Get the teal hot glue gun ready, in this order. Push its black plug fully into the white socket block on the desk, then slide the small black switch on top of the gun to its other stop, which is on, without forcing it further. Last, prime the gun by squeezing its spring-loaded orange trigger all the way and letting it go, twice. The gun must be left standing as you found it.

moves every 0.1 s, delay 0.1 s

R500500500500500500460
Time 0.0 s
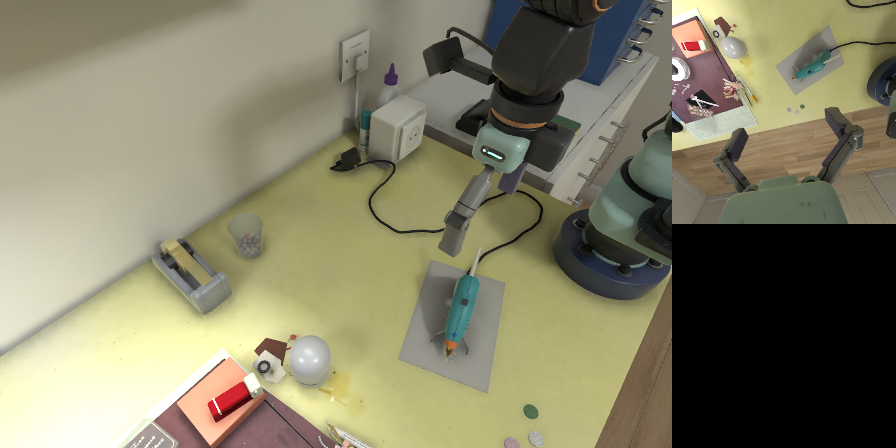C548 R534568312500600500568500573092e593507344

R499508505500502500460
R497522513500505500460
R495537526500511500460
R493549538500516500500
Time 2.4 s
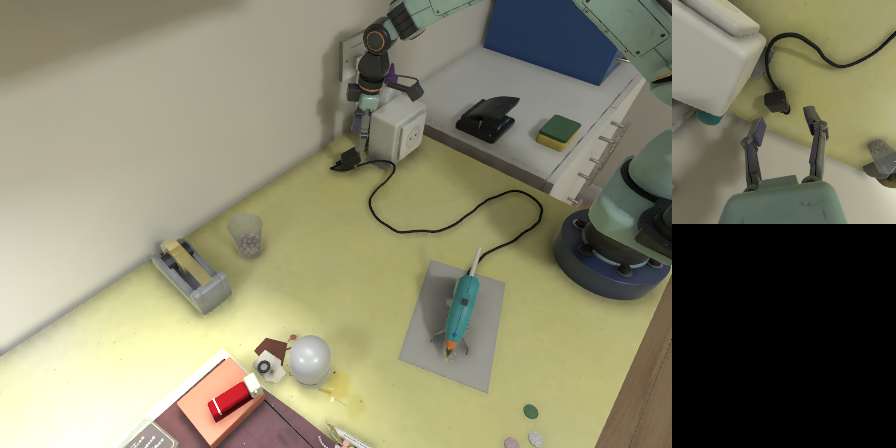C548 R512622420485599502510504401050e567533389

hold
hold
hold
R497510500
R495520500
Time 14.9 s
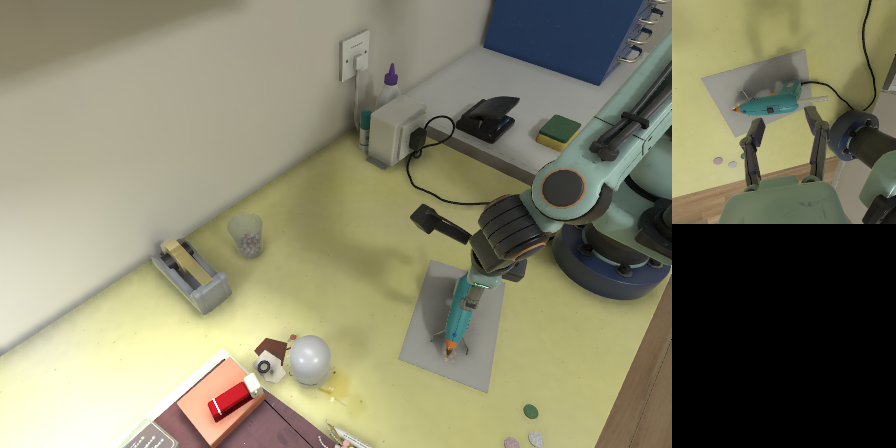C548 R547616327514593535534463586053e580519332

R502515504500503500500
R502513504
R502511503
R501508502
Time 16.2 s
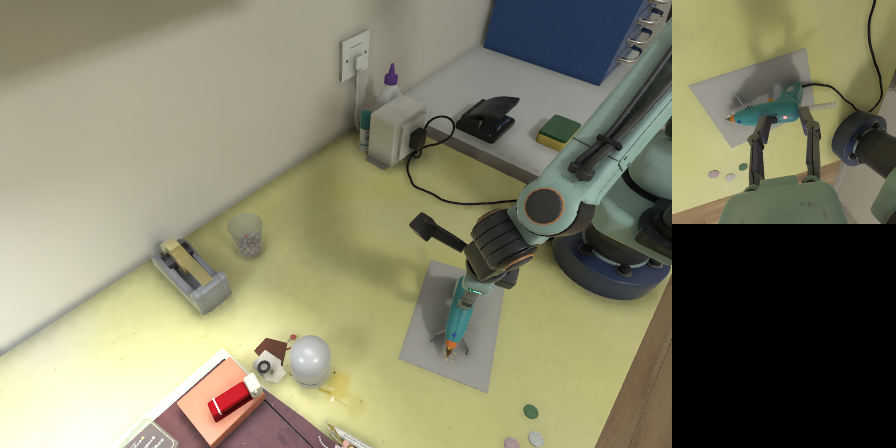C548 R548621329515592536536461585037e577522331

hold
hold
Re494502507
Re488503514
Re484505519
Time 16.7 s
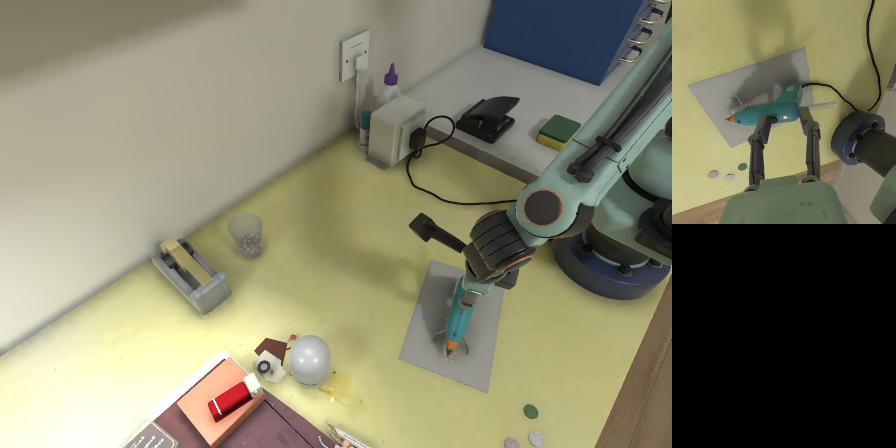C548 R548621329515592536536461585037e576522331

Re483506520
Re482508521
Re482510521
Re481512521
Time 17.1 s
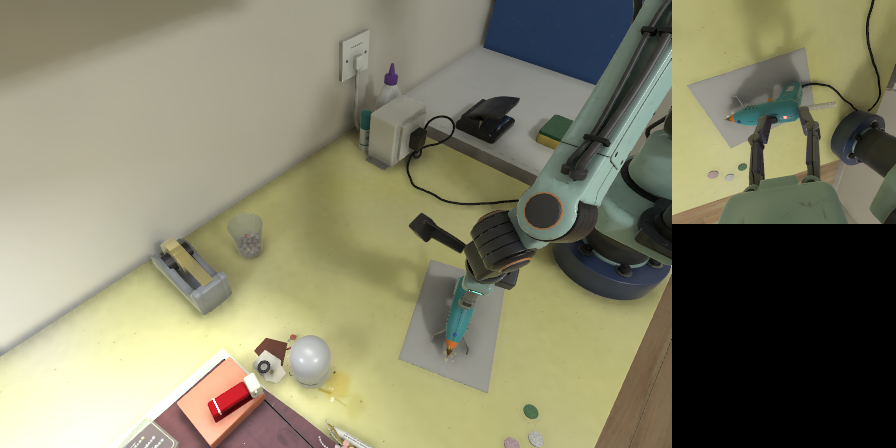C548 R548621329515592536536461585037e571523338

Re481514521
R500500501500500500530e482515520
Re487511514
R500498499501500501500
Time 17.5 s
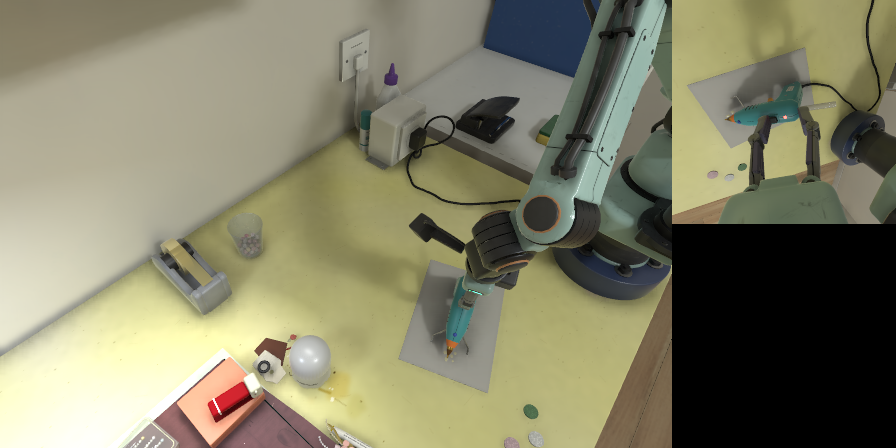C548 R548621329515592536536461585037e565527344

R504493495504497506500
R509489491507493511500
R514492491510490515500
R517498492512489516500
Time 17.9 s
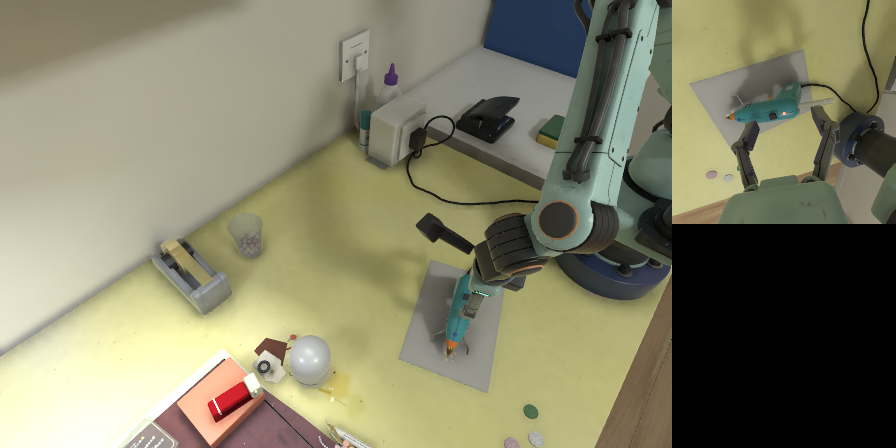C548 R549620328512591539536460584067e565527344

R518504495513489517500
R519508496513489517500
R516511498512489518500e503518464
R513514499512489518500e501525463
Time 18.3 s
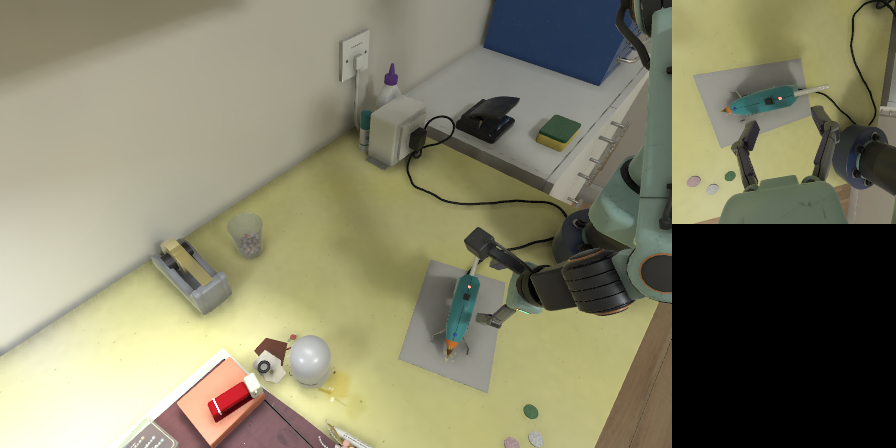C548 R555620325487584552533454582067e569527333

R508516501511490517500e498531465
R504513502508492512500e499525474
hold
hold
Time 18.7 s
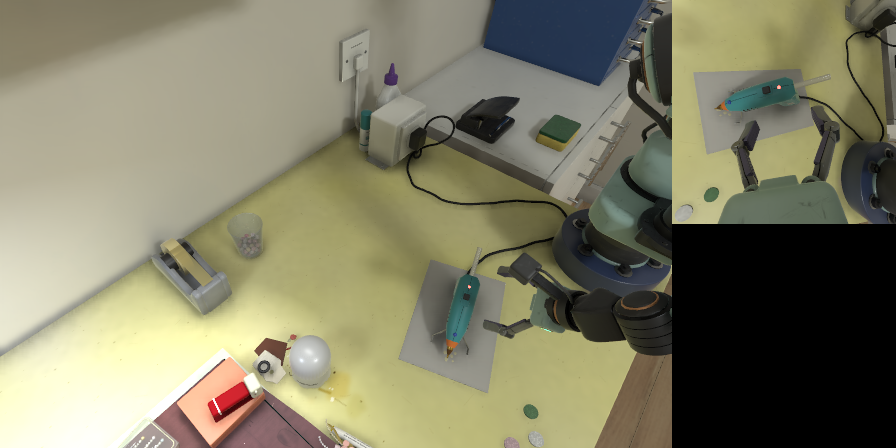C548 R558625325465573559533450580067e569536322

hold
hold
R497507504501500501500
R494515508502500502500
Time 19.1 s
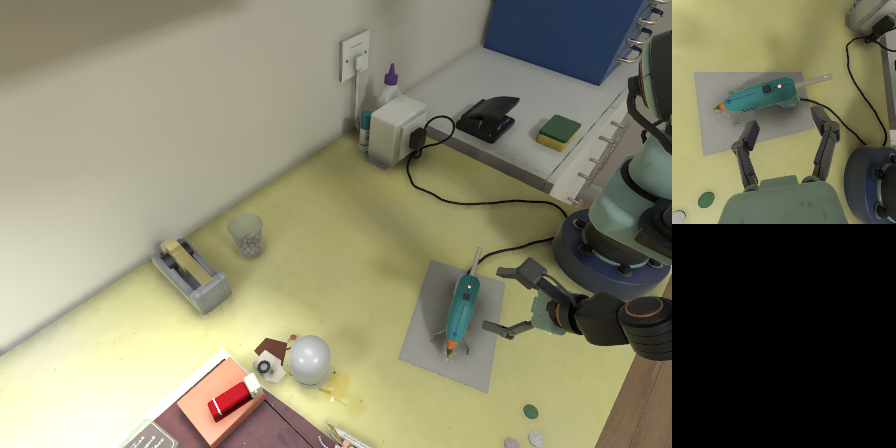C548 R559625326463571560532450580067e569537321

R491520512503499503500
R490521513503498504500
R491518513
R492515512502498503500
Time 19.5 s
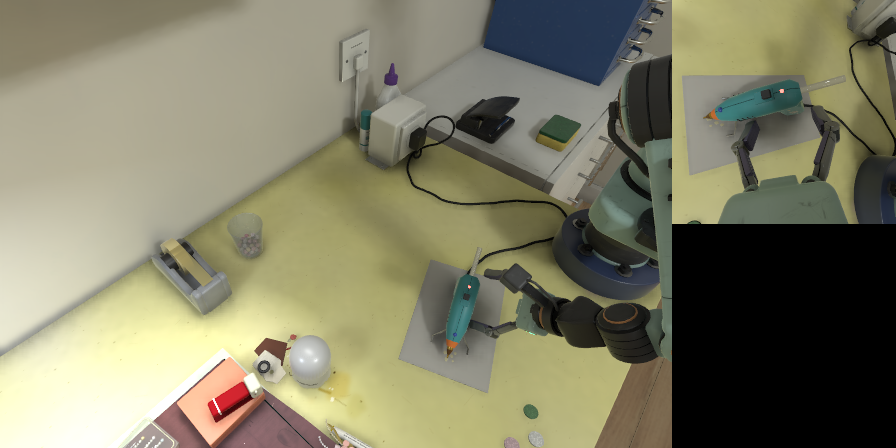C548 R556631329460568562533448579067e567543319

R493513510502498502500
R494511509502499502500
R496507506
hold
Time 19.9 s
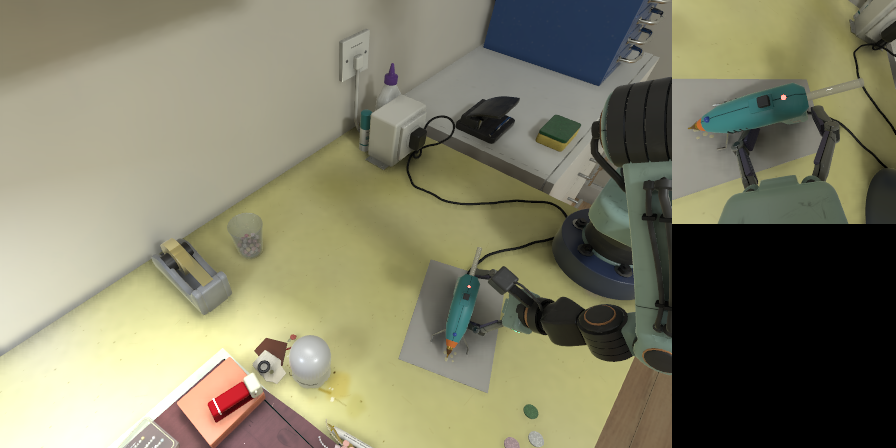C548 R553636333457565563533447578067e565547318

hold
hold
hold
R500500500
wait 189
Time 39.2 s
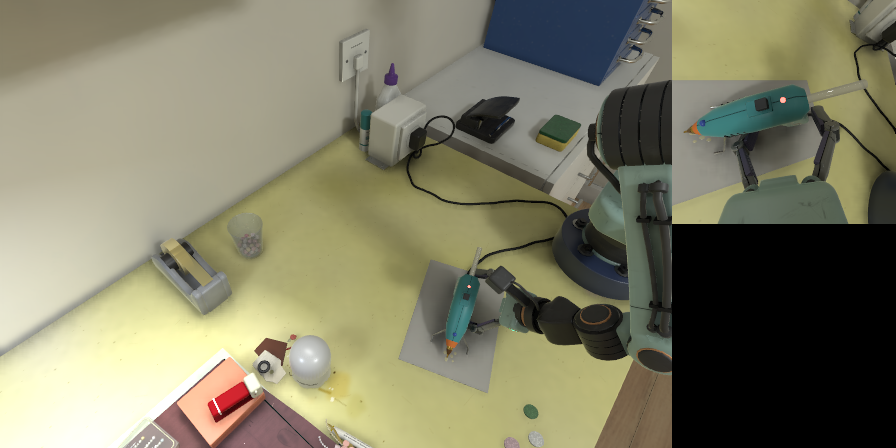C548 R553636333457565563534447578067e565548318

hold
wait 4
R500500500500499500471
hold
hold
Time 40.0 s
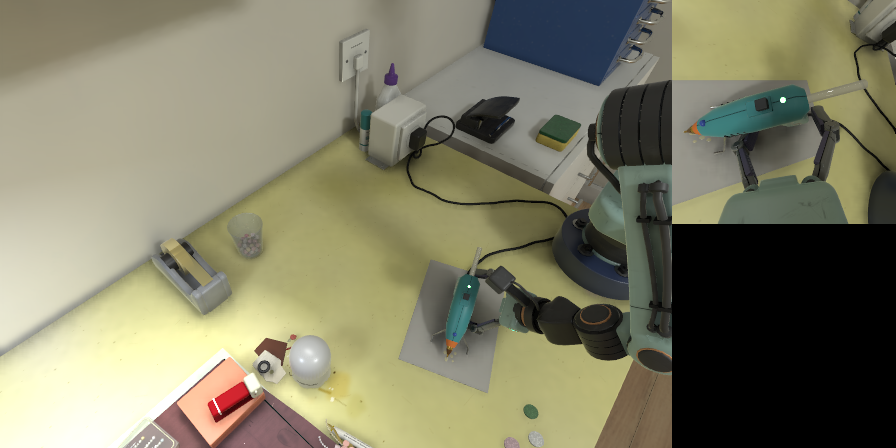C548 R553636333457565563534447578066e565548318

R500500500500500500500
hold
R499500499
R499498499
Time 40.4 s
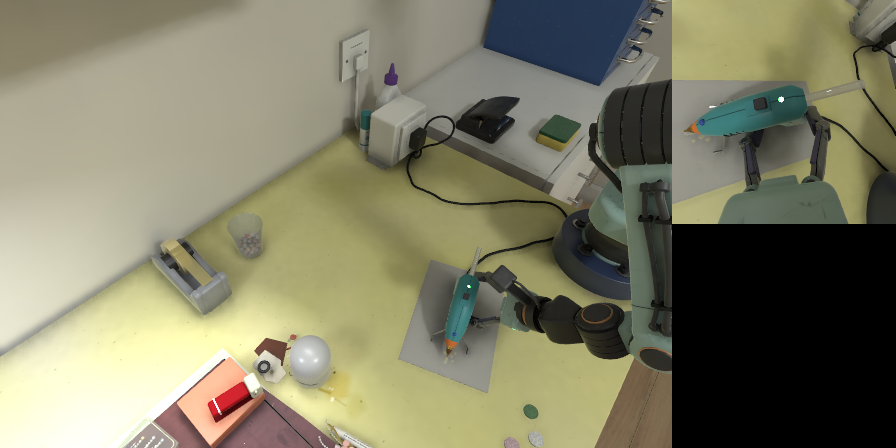C548 R553636334457565563533447578054e565548318

R499497499
R499496500
hold
hold
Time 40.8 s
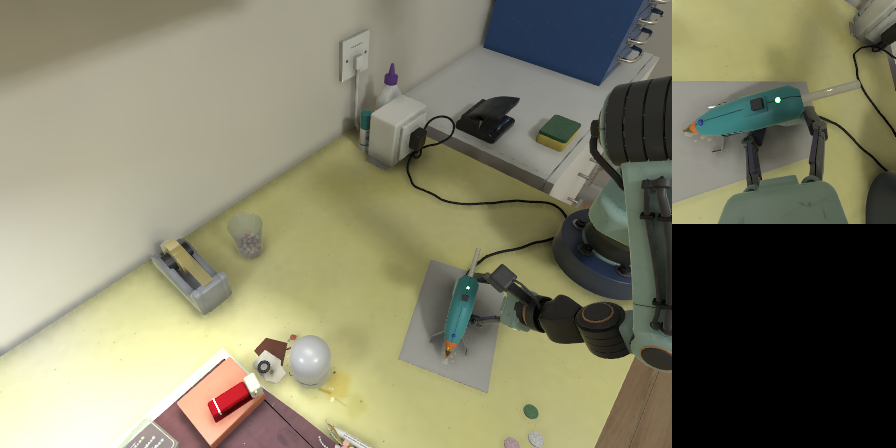C548 R553635333457565562533447578049e565547319

R500499500
hold
hold
R500502499500500500517
R501505499
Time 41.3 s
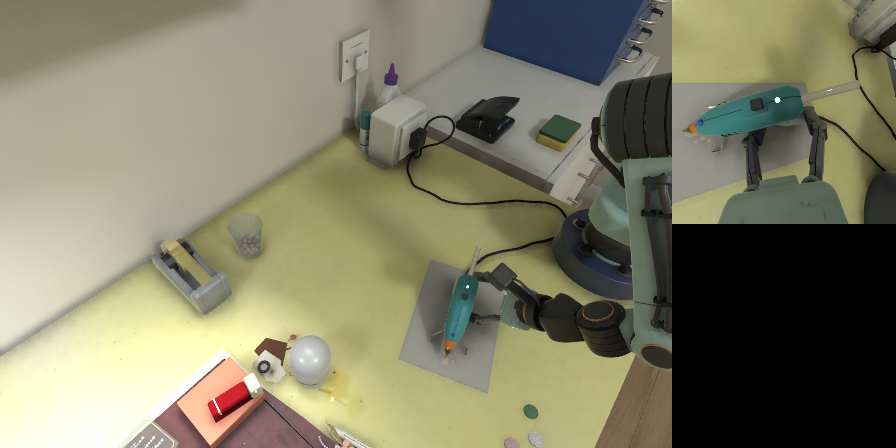C548 R553635334457565562533447578049e565547319

hold
hold
hold
hold
hold
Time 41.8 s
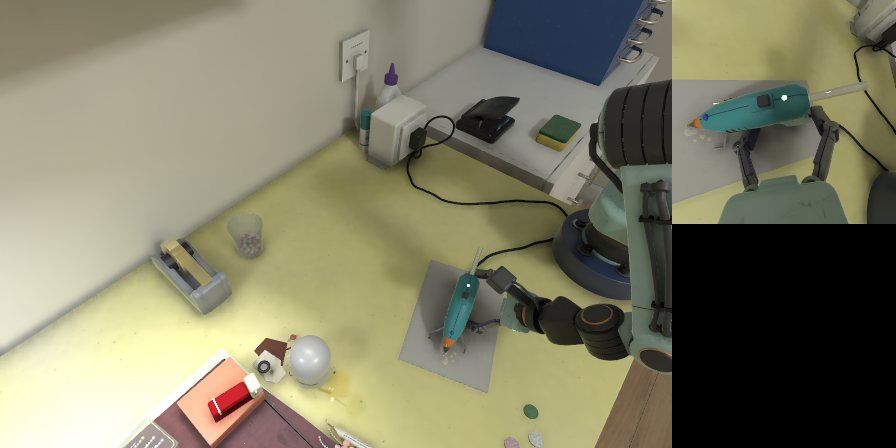C548 R553636333457565562533447578066e565548318

hold
R500500500500500500472
hold
hold
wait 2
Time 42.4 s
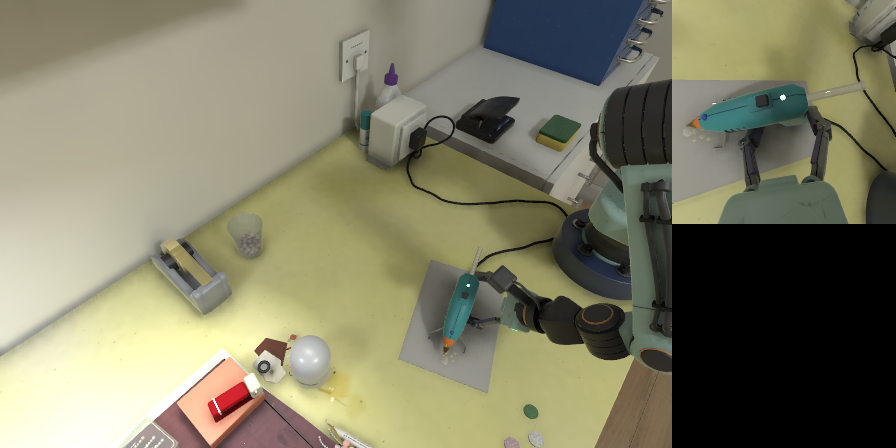C548 R553636333457565563533447578055e565548318

hold
R499501499
R499499499
R499498499
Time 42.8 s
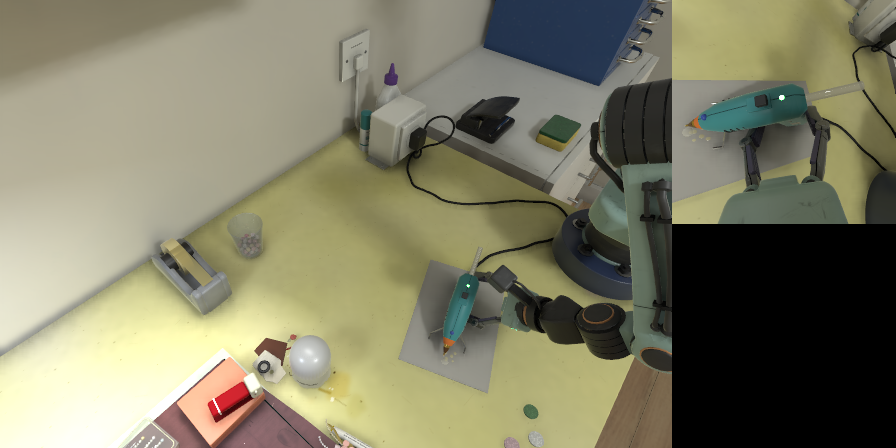C548 R553636333457565563533447578053e565548318

R499496499
hold
R500497500
hold
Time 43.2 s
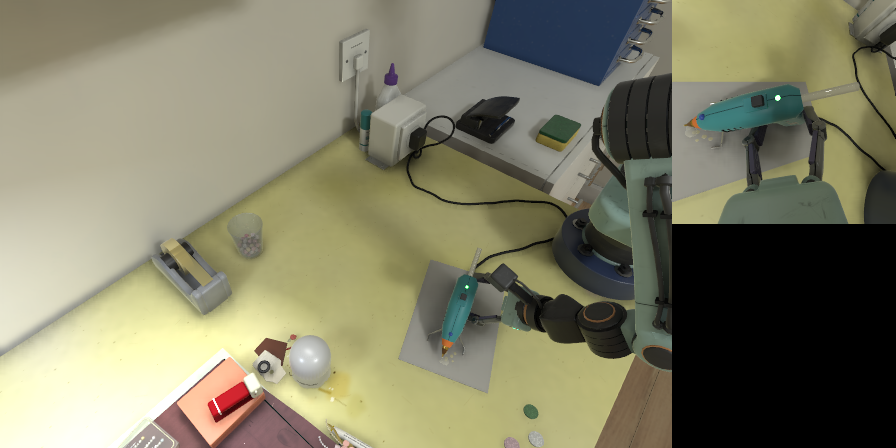C548 R553635333457565562533447578048e565547319

hold
hold
R499503500500500501518
R499506500
R499506500
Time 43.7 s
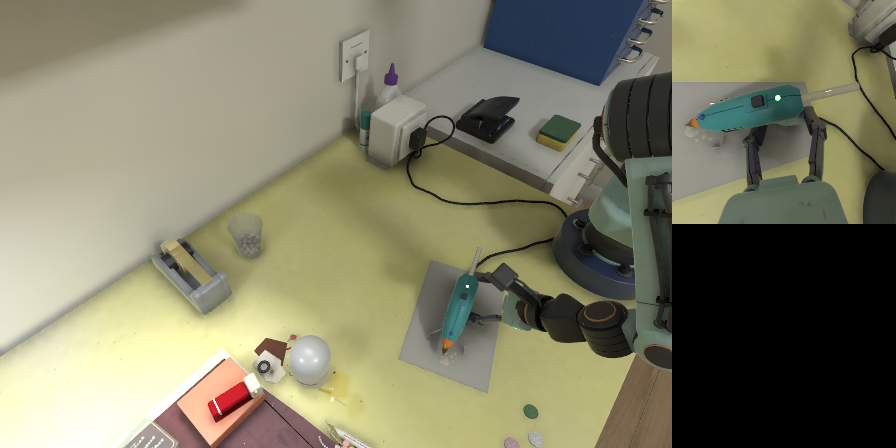C548 R553635333457565562533447578048e565547319

R500504500
hold
hold
hold
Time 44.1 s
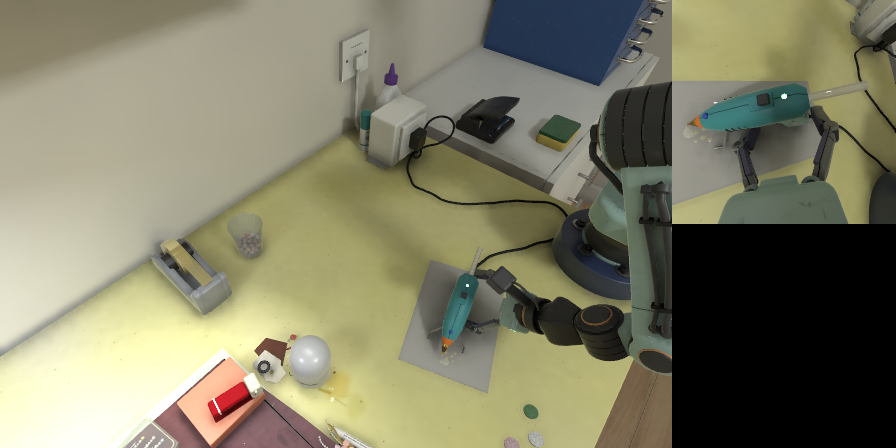C548 R553636333456565562534447578066e565548318

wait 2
R505491492498501498500
R510482485496502496500
R514471480493504494500
R514463480491506493500e517455516
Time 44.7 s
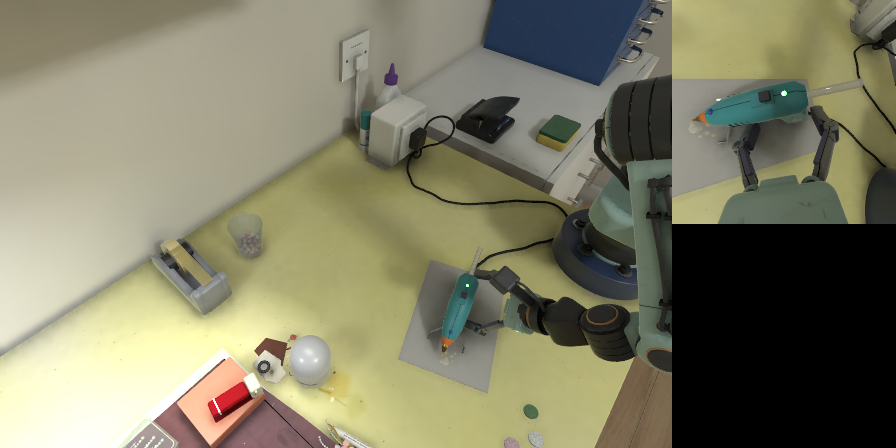C548 R554634331458567562533448579066e566546318

R513454482489507491500e525443524
R511449485488508489500e531439531
R509454489490507490500
R507464492492505492500
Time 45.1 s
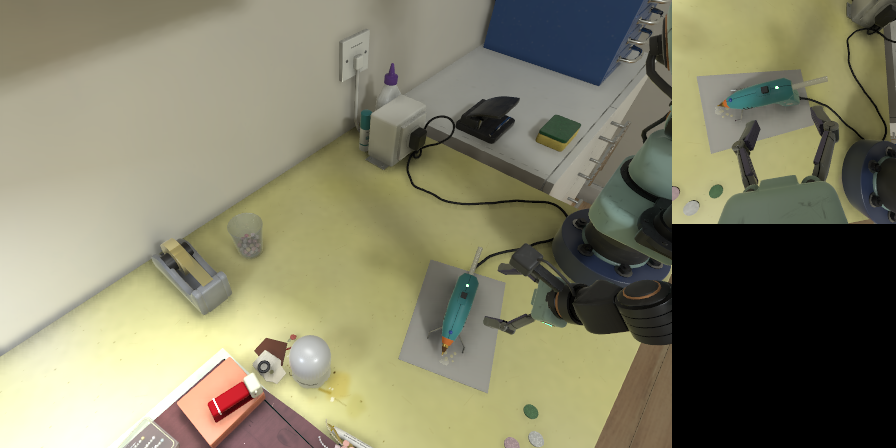C548 R558622326467575557535454582066e573529326

R504479495
R502490498
hold
hold
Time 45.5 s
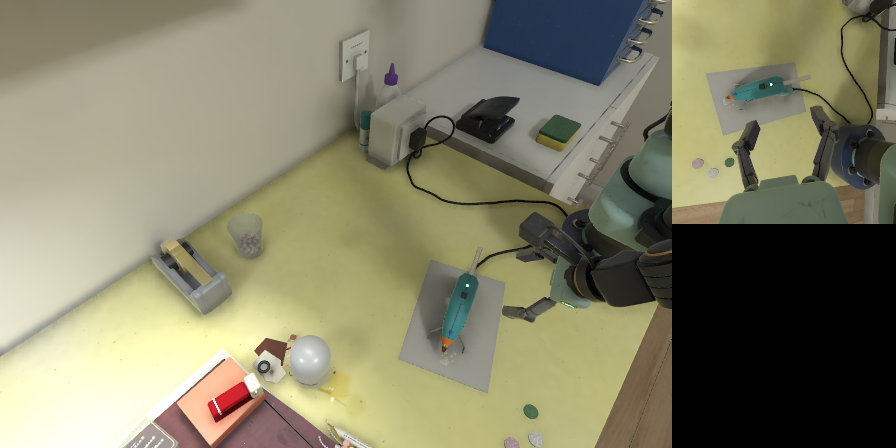C548 R560611323477583551535458584066e578520332

hold
hold
hold
hold
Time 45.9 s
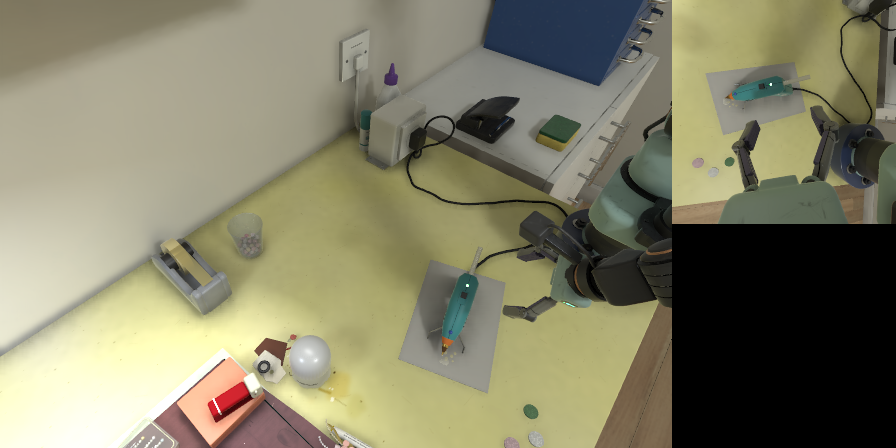C548 R561611323477583551535458584066e579519332

hold
hold
hold
hold
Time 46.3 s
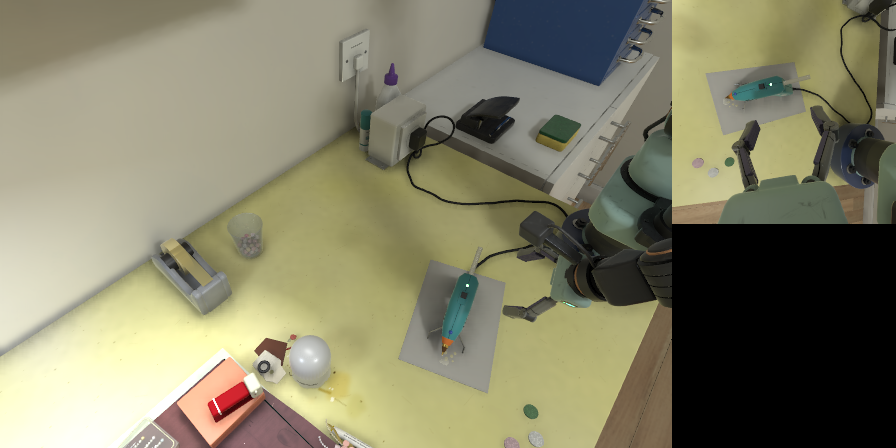C548 R560611323477583552535458583066e579520332

done
